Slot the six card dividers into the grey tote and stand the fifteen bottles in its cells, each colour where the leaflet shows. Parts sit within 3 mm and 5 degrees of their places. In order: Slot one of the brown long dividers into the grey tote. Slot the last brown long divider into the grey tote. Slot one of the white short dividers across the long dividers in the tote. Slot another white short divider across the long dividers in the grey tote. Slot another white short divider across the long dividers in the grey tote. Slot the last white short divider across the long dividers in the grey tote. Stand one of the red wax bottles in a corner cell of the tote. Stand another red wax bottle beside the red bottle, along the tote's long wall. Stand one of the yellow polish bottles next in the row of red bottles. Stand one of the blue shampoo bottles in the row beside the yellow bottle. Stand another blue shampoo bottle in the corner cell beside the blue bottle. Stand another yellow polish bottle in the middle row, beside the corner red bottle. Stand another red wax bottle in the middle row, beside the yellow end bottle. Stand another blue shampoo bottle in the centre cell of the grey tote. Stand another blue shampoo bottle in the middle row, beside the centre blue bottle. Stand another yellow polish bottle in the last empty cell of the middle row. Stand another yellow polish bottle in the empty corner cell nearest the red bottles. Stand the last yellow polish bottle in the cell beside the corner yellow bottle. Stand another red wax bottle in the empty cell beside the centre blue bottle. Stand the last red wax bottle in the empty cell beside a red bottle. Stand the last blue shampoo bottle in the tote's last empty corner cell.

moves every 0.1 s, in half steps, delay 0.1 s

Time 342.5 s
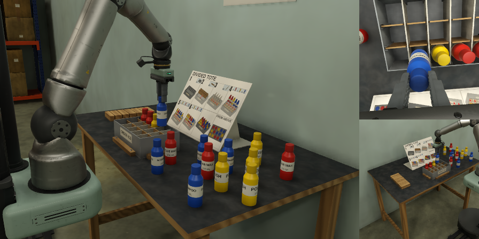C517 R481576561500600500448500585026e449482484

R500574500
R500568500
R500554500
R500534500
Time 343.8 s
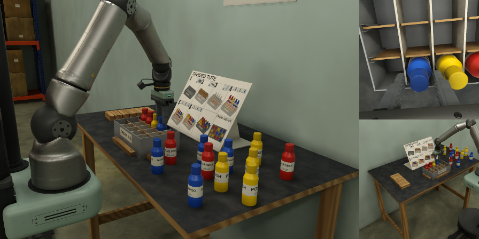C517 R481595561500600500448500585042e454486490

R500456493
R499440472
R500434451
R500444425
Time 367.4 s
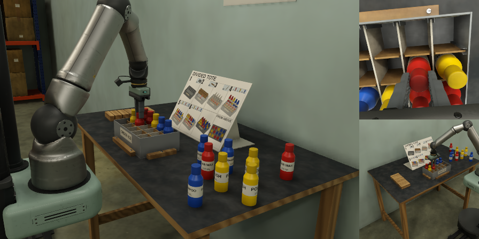C517 R456595576500600500448500585026e449489499

hold
hold
R500488500
R502470499e500492486
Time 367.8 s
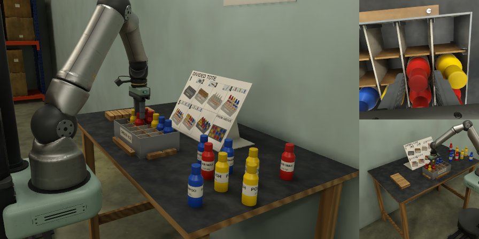C517 R456594576500600500448500585042e449489499

R510452489
R525440475
R540444459
R556462442
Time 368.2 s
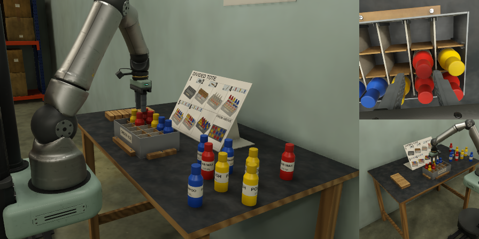C517 R460583573500600500448500585042e448484491

R565480431
R569492426
R571498425
R571498425
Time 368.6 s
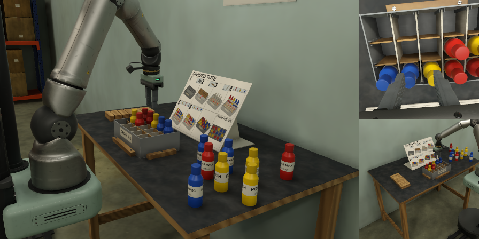C517 R474579557500600500448500585042e448479480

R571498425
R572500427
R572500427
R571498425
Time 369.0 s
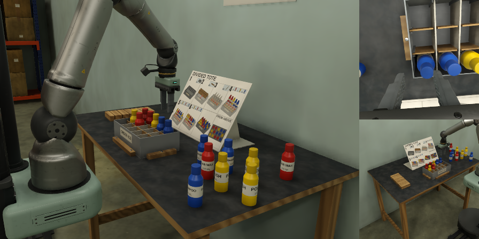C517 R491579540500600500448500585042e448478472

R571498425e513500468
R571498425e517502471
R571502425
R571504428
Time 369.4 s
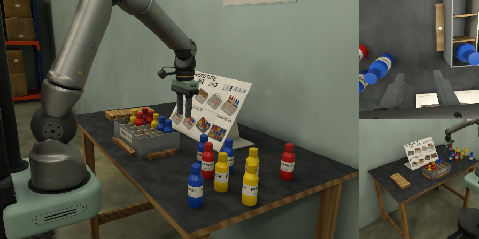C517 R505579526500600500448500585042e451478467

R565514434
R552528447
R533534465
R514532484
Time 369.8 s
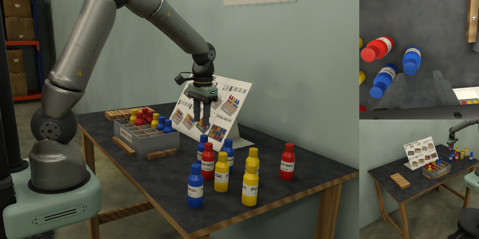C517 R519583510500600500448500585042e457480463

R504522495
hold
hold
hold
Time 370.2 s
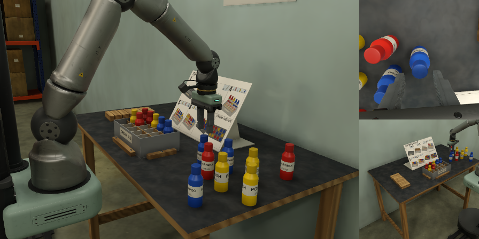C517 R521587509500600500448500585042e459481463

R498516501
R497532502
R498538501
R500534500
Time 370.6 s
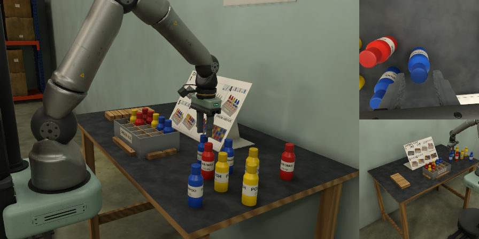C517 R520592509500600500448500585042e461482464

R500522500
R498512501
hold
hold
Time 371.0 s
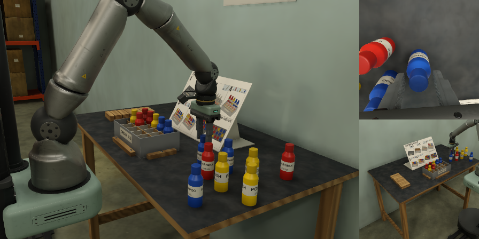C517 R520596510500600500448500585042e463483465

R502500499500500500460
R500500500500500500460
R500500500500500500460
hold
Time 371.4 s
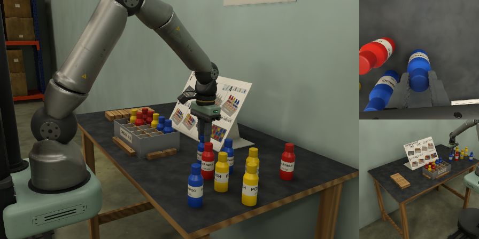C517 R520596509500600500448500585026e463483465

R500496500
R498478501
R490456504
R468440513
R445430522
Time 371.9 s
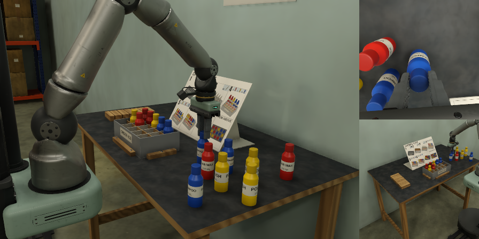C517 R518589510500600500448500585026e457480464

R427436531
R420448538
R416456547
R417462552
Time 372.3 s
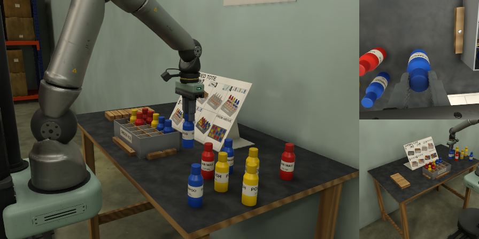C517 R502576518500600500448500585026e442474464

R419466560
R423470565
R427474572
R432476576
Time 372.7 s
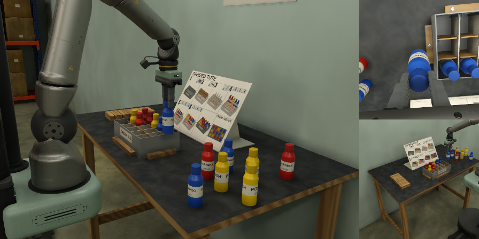C517 R486570529500600500448500585026e435473465

R438480581
R440484585e525510529
R447494589
R454502590
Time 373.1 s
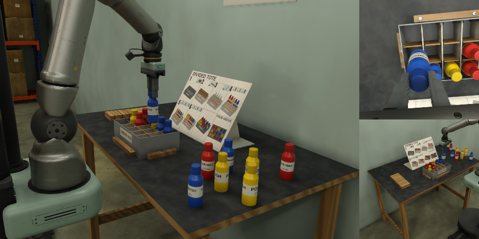C517 R471565547500600500448500585026e437474470

R463518577
R476530555
R490532530
R496528509
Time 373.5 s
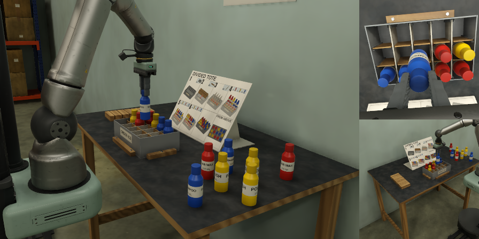C517 R463570565500600500448500585026e445480482

R498516501
hold
hold
hold
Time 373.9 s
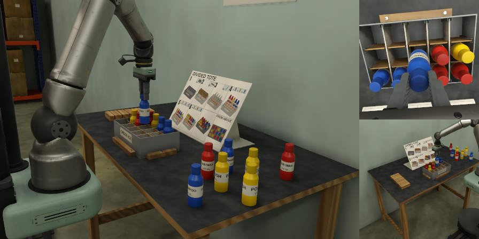C517 R463573565500600500448500585026e446480483

R502522499
R501546497
R502564499
R500574500
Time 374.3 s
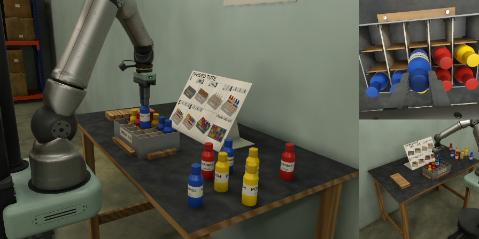C517 R463580565500600500448500585026e447481484

R498570501
R499554498
R499534498
R500518500
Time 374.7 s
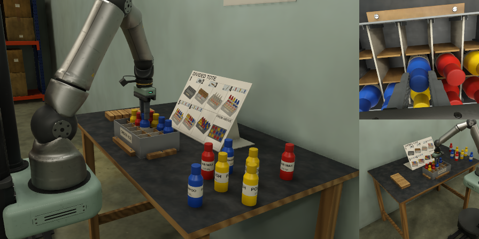C517 R463594565500600500448500585026e451485490

hold
hold
R500500500500500500516
hold
hold
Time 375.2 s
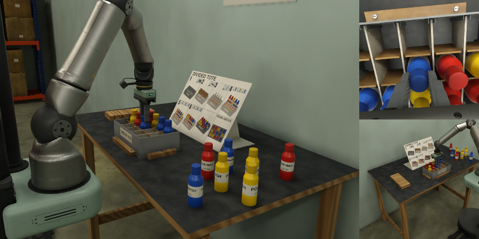C517 R463595565500600500448500585041e452486491

hold
R500496500
R502478499
R506456494
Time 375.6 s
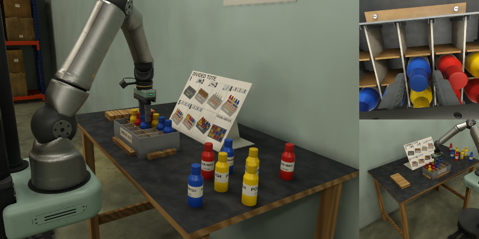C517 R463594565500600500448500585042e452485491

R522436482
R540426466
R560438449
R572456438
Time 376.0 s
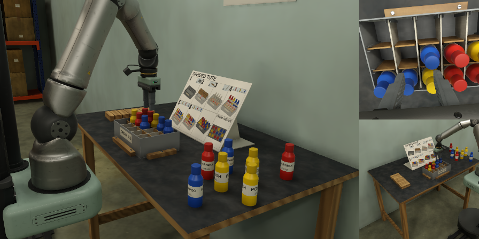C517 R469580559500600500448500585042e448481483

R581472433e502488454
R582484430e508494460
R583494429
R583500429
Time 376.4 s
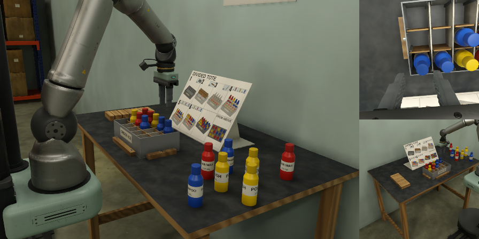C517 R490574542500600500447500585042e448478471

R585504428
R585504428
R583506429
R583508429
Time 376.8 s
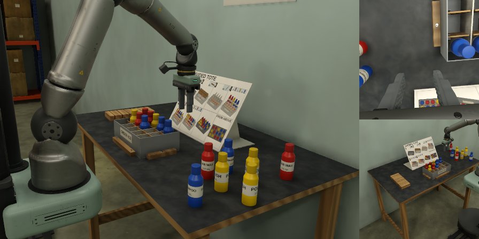C517 R506575528500600500448500585042e451478467

R582508428
R582510430
R582516430
R583520432e547522473
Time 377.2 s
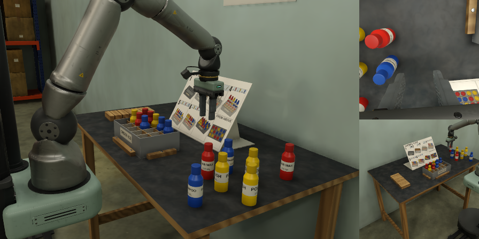C517 R527578511500600500447500585042e461482462

R571528439
R558536450
R534536472
R514530489
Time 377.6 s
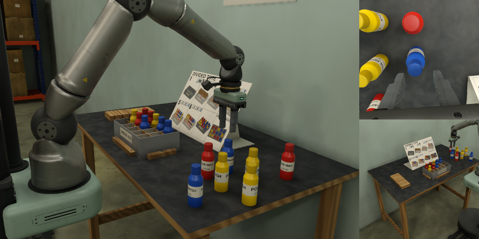C517 R539584500500600500448500585042e469486458

R503516498
R500506500
hold
hold
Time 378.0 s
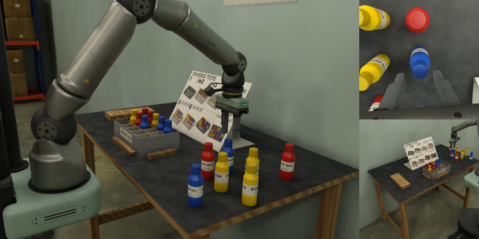C517 R540587499500600500448500585042e471488458

R498514501
R497530502
R498536501
R500532500
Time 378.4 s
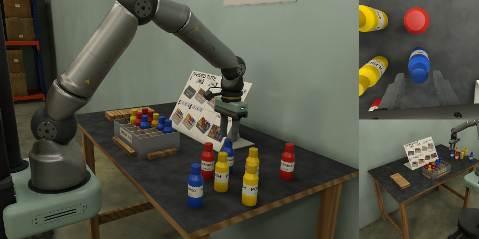C517 R540591500500600500448500585042e472488458

R500522500
R500512500
hold
hold
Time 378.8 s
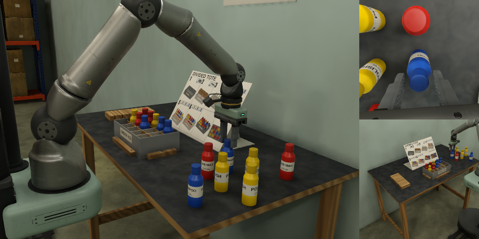C517 R540596500500600500448500585042e474490459

R501500502500500500460
R501500502500500500460
R500500500500500500460
hold
